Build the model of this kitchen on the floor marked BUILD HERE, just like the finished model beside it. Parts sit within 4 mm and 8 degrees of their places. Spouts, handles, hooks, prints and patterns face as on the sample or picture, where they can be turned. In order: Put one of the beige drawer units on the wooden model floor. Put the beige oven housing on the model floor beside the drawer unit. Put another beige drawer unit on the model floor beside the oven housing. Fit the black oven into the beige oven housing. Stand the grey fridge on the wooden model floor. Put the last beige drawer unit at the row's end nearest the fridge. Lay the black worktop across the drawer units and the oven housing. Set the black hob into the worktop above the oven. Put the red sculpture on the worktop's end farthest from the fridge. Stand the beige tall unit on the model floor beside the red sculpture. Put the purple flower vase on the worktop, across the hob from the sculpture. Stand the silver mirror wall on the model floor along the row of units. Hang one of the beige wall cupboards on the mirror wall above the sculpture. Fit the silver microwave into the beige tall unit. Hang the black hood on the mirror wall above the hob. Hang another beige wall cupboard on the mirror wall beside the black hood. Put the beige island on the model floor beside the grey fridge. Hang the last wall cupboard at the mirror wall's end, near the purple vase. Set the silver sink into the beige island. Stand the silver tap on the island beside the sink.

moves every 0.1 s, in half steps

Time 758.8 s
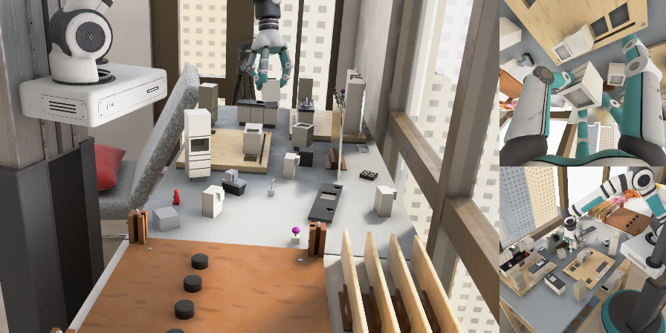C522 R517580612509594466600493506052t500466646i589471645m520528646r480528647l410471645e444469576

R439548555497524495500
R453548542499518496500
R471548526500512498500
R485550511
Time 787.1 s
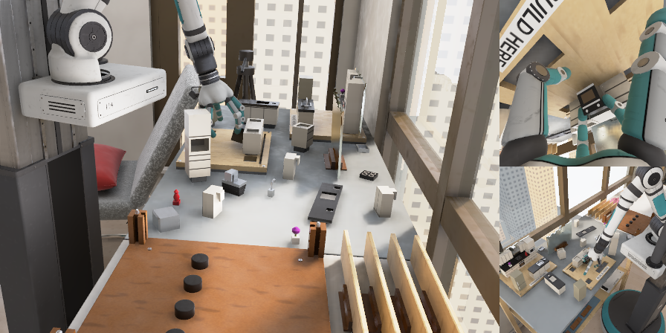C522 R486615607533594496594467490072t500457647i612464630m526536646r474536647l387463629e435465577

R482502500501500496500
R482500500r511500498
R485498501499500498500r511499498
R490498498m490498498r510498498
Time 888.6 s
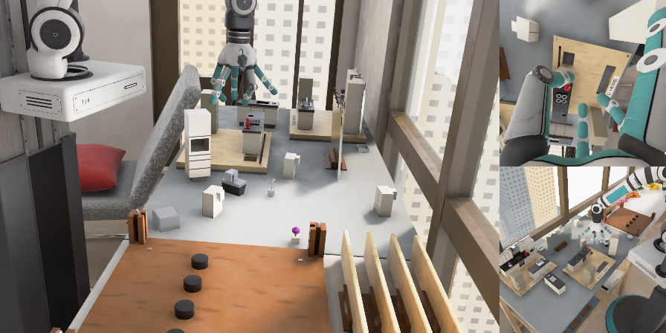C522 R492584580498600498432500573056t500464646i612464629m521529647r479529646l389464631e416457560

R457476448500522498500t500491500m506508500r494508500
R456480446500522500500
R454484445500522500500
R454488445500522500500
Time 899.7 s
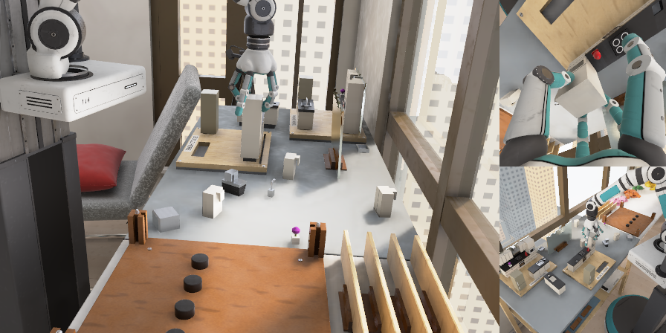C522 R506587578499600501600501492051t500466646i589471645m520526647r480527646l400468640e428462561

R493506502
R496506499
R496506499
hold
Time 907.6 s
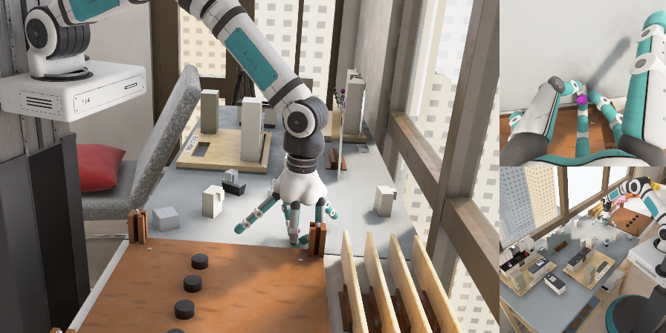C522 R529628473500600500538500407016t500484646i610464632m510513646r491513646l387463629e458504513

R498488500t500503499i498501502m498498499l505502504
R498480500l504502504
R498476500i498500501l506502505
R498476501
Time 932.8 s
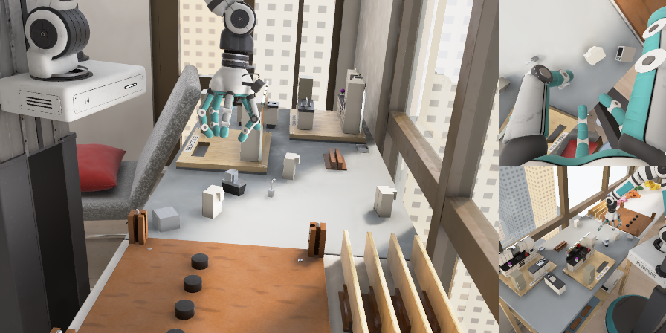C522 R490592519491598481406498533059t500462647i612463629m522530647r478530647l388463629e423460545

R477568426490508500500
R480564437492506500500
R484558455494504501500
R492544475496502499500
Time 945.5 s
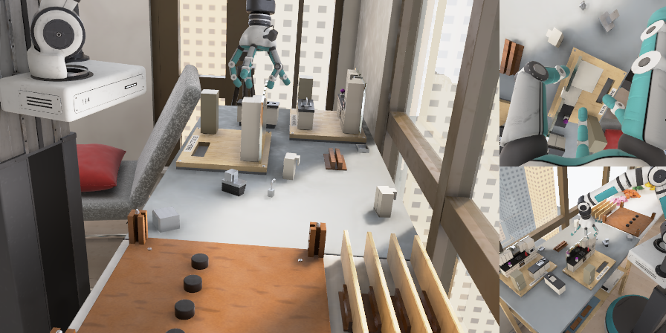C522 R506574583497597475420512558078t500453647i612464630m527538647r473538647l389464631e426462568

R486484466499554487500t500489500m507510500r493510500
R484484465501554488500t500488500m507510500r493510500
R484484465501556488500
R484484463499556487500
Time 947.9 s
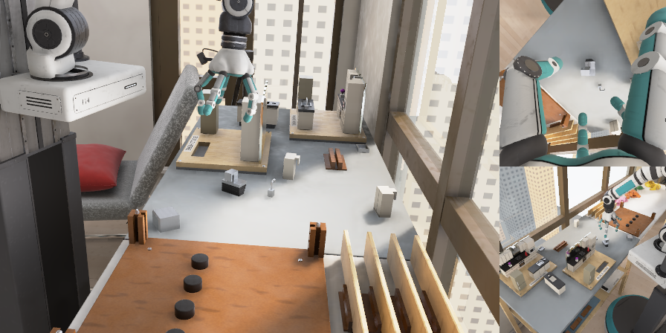C522 R489583538494599486599505489105t500439647i612464630m536549647r464549647l389464631e415456551

R484524465498556491500
R484522465498556493500
R486522464498556493500
R486522464498556493500
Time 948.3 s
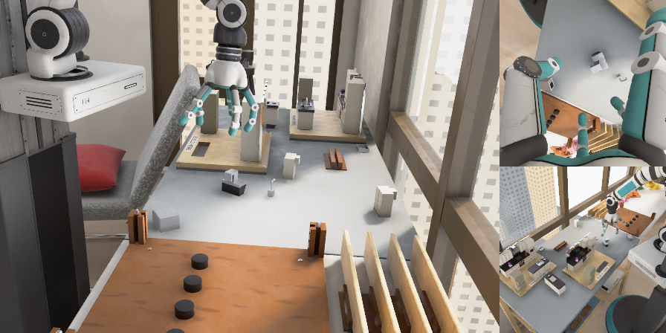C522 R487589531493599487586499449105t500439647i612464630m536549647r464549647l389464631e417457549

R484524465498556493500
R484522465498556493500
R486522464498556493500
R484522463498556493500
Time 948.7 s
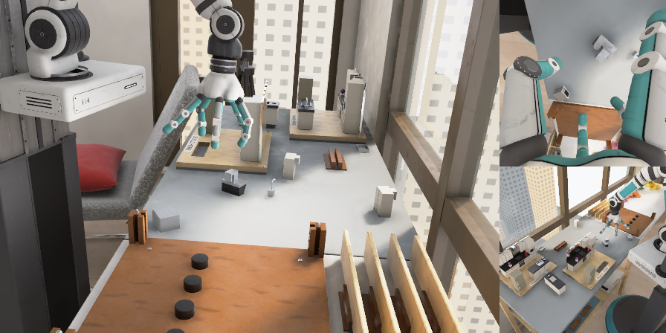C522 R484594523492599488557495418105t500439647i612464630m536549647r464549647l389464631e419458546

R484522463498556493500
R484522465498556493500
R484522465498556493500
R484522465499556496500
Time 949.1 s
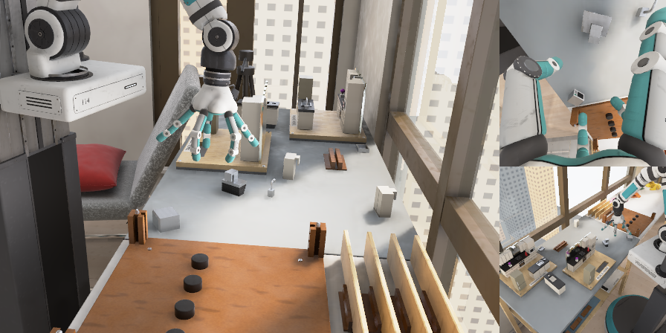C522 R481599516492599490517492402105t500439647i612464630m536549647r464549647l389464631e422460542

R484522463499556496500
R486524464497556495500
R484524465497556495500
R484522465497556495500
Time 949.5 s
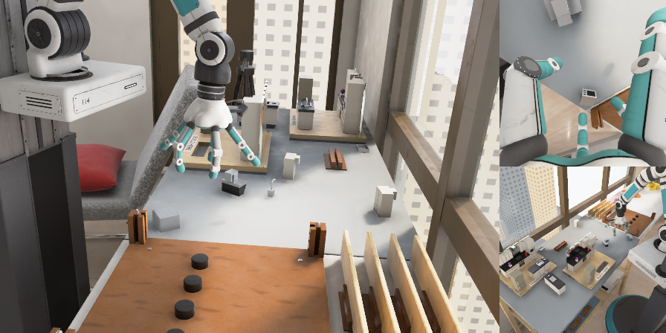C522 R478605508492599493474491404105t500439647i612464630m536549647r464549647l389464631e425462537

R484522465497556495500
R486522466497556497500
R486522464497556497500
R486522464497556497500
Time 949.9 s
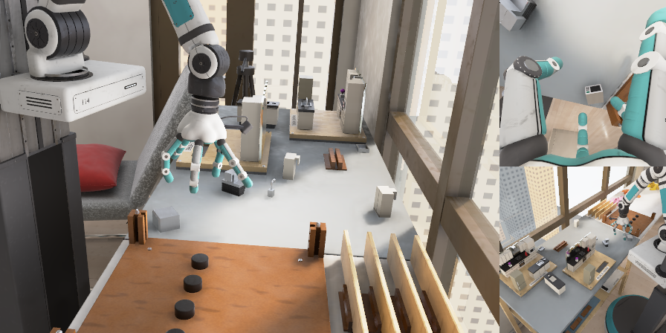C522 R475610500491599494436490424105t500439647i612464630m536549647r464549647l389464631e428465532

R484522465497556497500
R487522470497550497500
R488520474497542497500
R492520484498526500500
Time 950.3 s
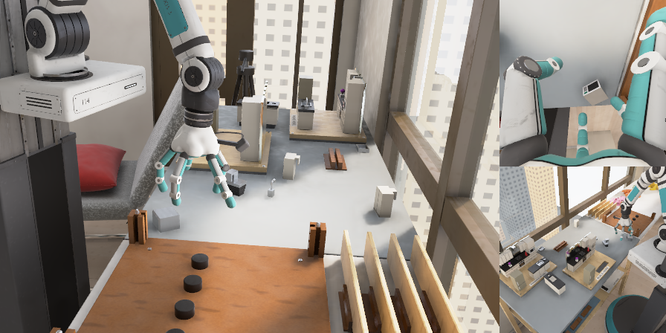C522 R473615494491599495413490451105t500439647i612464630m536549647r464549647l389464631e430467527

R496518493498510500500
R499510498498502500500
hold
hold
hold
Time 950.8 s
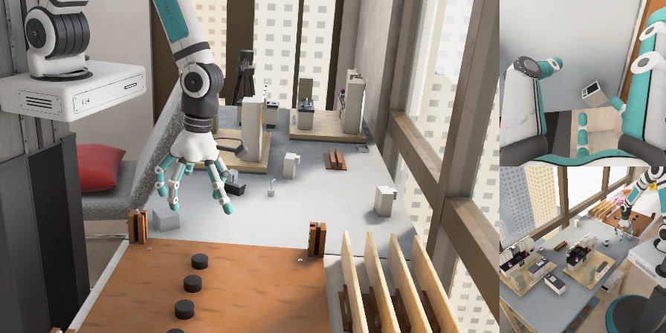C522 R473617494491599495412489453105t500439647i612464630m536549647r464549647l389464631e432469525

hold
R498500501
hold
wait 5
R498508500
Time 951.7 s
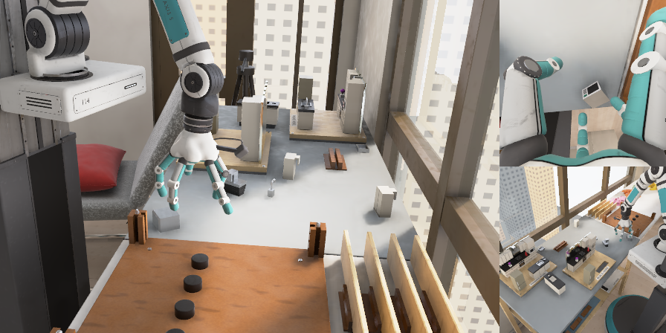C522 R473617494491599495412489453105t500439647i612464630m536549647r464549647l389464631e432469526

R498518500
R498530500
R498538500t500502500m499499500r501499500l498499498
R496534501t500505500m497497500r503496500
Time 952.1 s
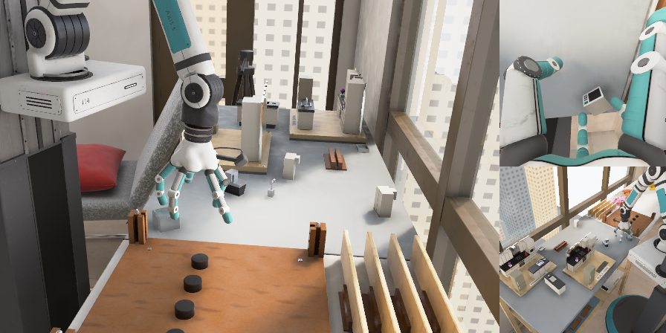C522 R473624494491599495412489453105t500439647i612464630m536549647r464549647l389464631e436473523

R496522501t500508500m496494500r504494500l499499499
R498510500t500501500m500499500r500499500l498499498
R498502500t500502500m499498500r501498500
Rt500499500m500501500r500501500
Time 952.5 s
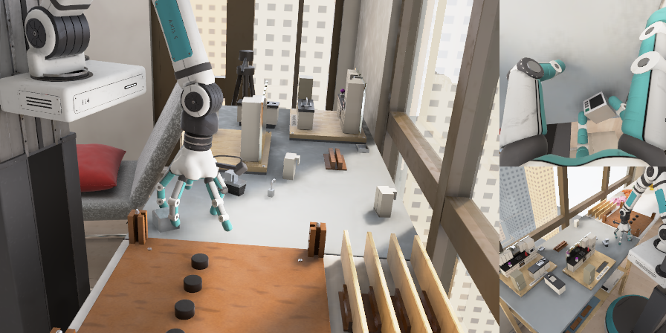C522 R473627494491599495412489453096t500444647i612464630m533546647r467545647l388463630e437475522

Rt500502500m499499500r501499500
Rt500505500m497496500r503496500
hold
Rt500505500m497496500r503496500
Rt500504500m497496500r503496500
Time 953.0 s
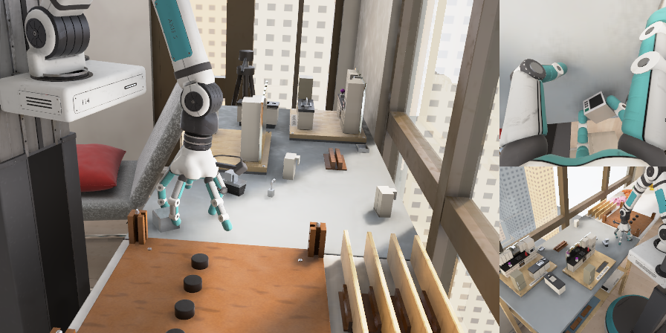C522 R473627494491599495412489453087t500449647i612464630m531542647r469542647l387463629e437475522

Rt500504499
Rt500512497i499500501m494491498r507491498l502501502
Rt500520494i496501504m489486496r511486496l505502505
Rt500498501i501500499m498499500r501500500l500500499
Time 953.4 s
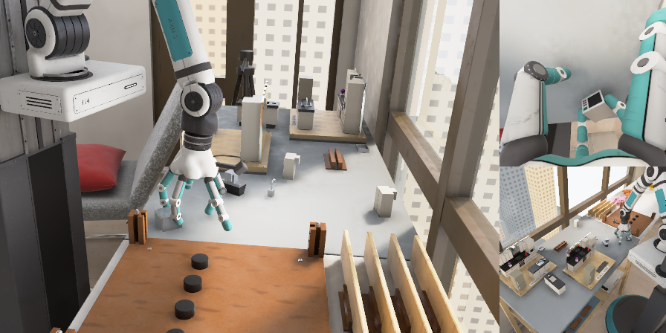C522 R473627494491599495412489453071t500461644i611464631m529535646r471535646l389464631e437474522

Rr501504501
Rm499506501r500507501
Ri502499498m498505501r502505501
Rt500499500r502503500l499500500
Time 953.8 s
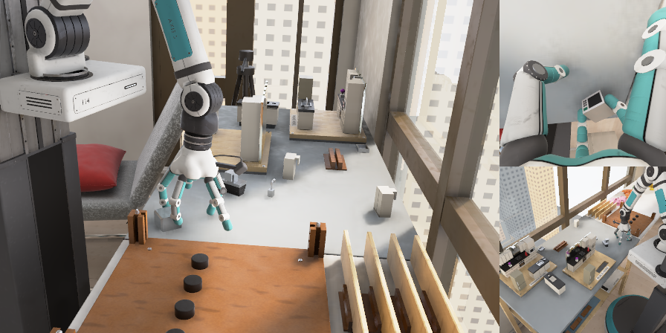C522 R473627494491599495412489453081t500453647i612464630m530539647r470539647l388464629e437474522

Rm497502500r503502500l500500501
Rl500500501
hold
R498498500m497500499r504499499
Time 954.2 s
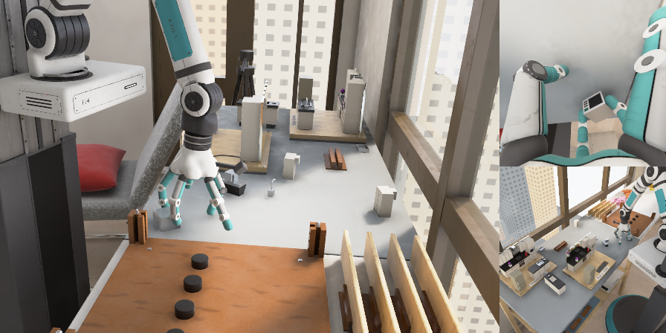C522 R473627494491599495412489453083t500452647i613463629m529541647r470541647l387463629e437474522

R498490500m496499499
R498480500r504498499l499500499
R498476501
R498476501m496498500r504498500
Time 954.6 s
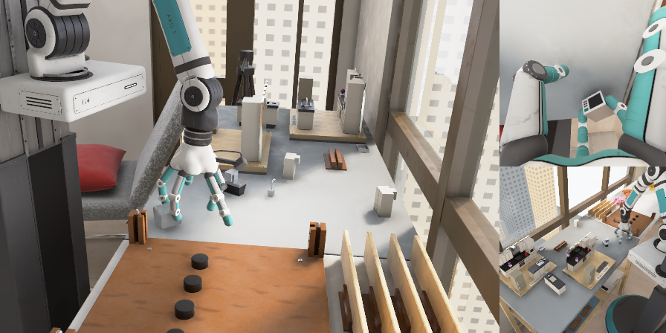C522 R473624494491599495412490453082t500452647i613463629m529541647r471540647l388464630e435473523

R498484500
Rr505498500l498499498
Rm495497499r505498499
Rr505498499
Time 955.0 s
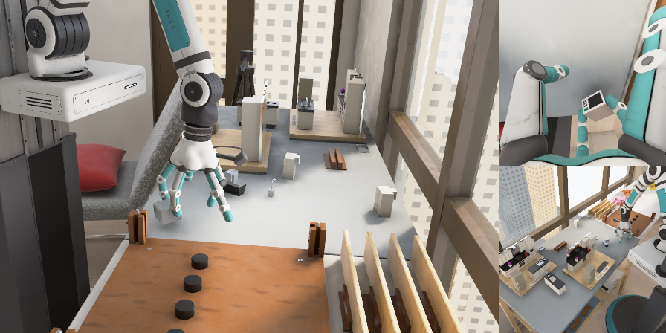C522 R473622494491599495412489453081t500452647i613463629m529540647r471539647l388464630e434471524

Rr505498499l499500499
Rm494498499
R498498501
R499492506502494499500
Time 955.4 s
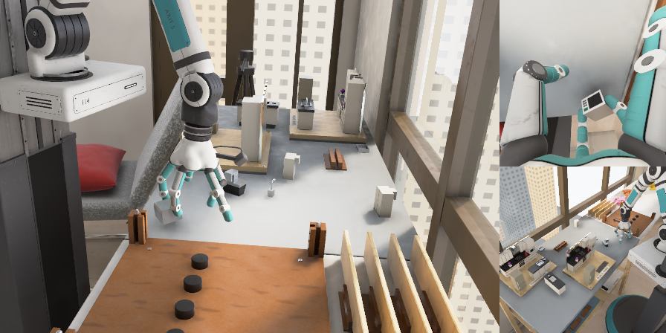C522 R473622494491599495413490452080t500452647i613463629m529539646r471539647l388464631e434471524

R499484514502486499500r506498499
R499470531502474499500l498499498
R499458545502462499500
R498448557503452497500m493498500
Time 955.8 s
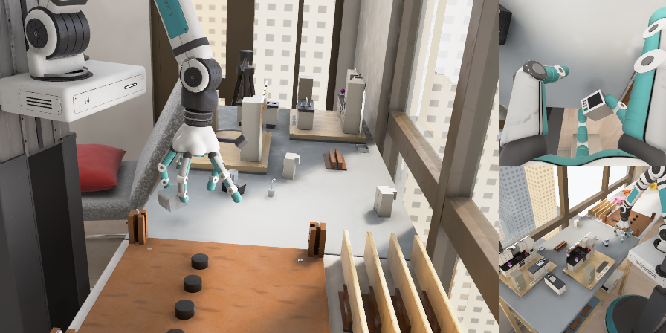C522 R473615502493600495426492433080t500452647i613463629m529539646r471538646l387463629e430467529

R499442564505446497500r506499500l499500499
R500438566505444497500
R502438566503444497500m493499499
R500440566503444497500r507499499
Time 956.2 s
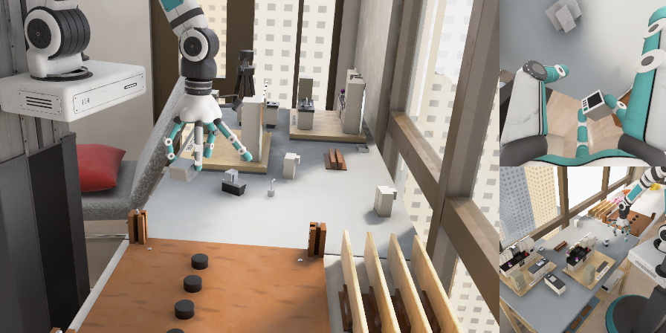C522 R474602517498600495460495409079t500452647i613463629m529538647r471539647l388464630e419459540

R500442566503444497500
R500444566503444497500l498499498
R500448566501444496500m493500498
R498454565501444496500r507499499
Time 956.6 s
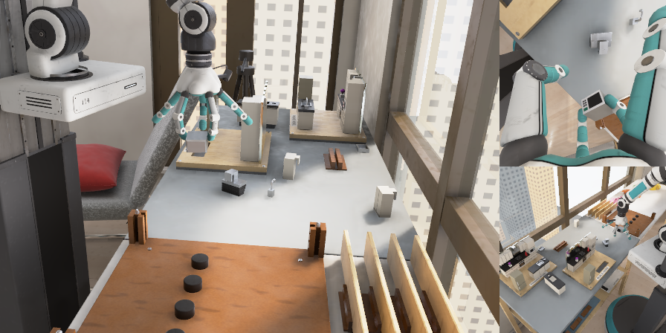C522 R474590531503600495502495400079t500452647i613463629m529538647r471538647l387463629e405454548

R501460564501444496500r508499499l500500499
R501466564499444496500
R501470564499444496500m492499499
R500472566499444496500
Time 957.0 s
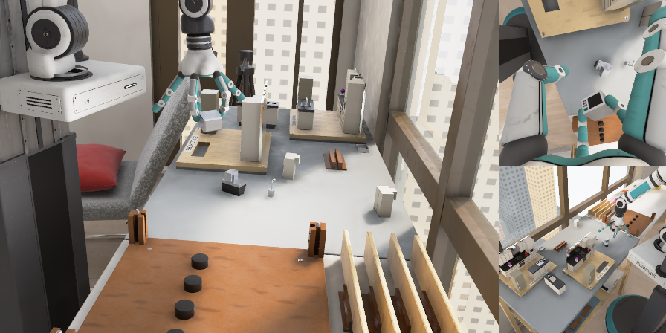C522 R475583546508600496543493410080t500452647i613463629m529539646r471539647l391465633e396452552

R500476566497444495500l498499498
R501478564495444497500l498499498
R501478564495444497500
R503478565497444495500l496499496
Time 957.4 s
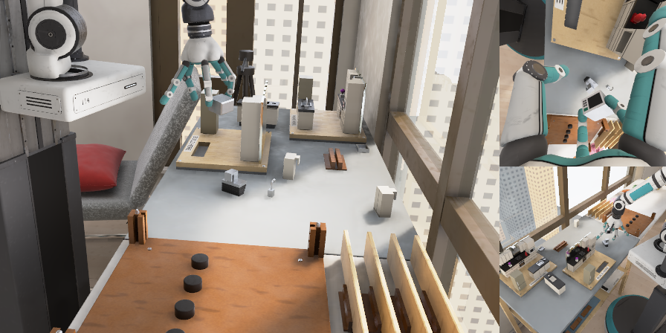C522 R476578561512599496576488437080t500452647i613463629m529539646r471539647l392465633e390452553

R501480564495444495500m491499500
R501482564493444496500r509499498l497499498
R501490564493444496500
R502514560495448497500m491498499l496499496
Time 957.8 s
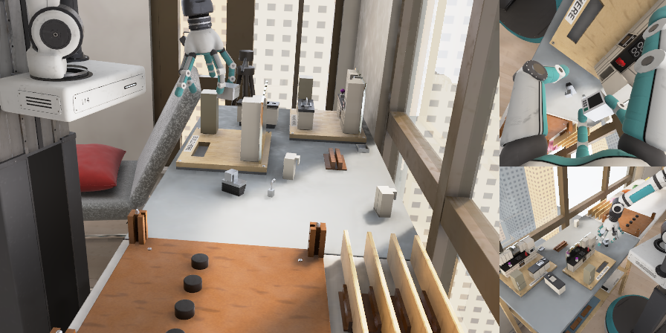C522 R476576575517599497595483475080t500452647i613463629m529540647r472538646l390464632e388452553

R502540552495456497500l497499497
R501572529497474497500
R498594508
R497592497r509500499
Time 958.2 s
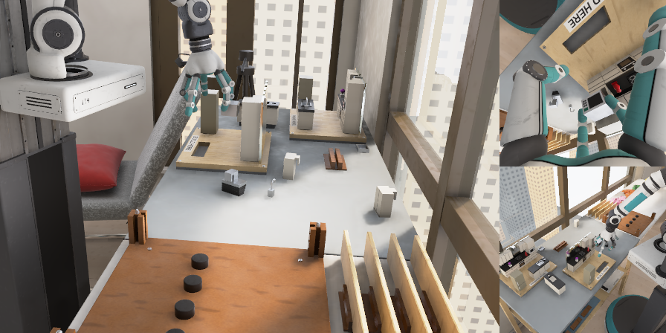C522 R477593581518598497598482491080t500452647i613463629m529539647r472538646l388464629e401453558

R499578498m490497498
R499554498
R497532497
R497512497
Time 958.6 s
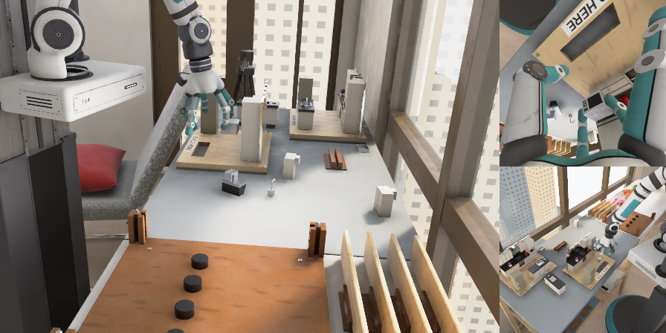C522 R477603581518598497598481490080t500452647i613463629m528539647r471539646l387464629e413456562

hold
hold
hold
Rr510499499
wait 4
Rm490497498
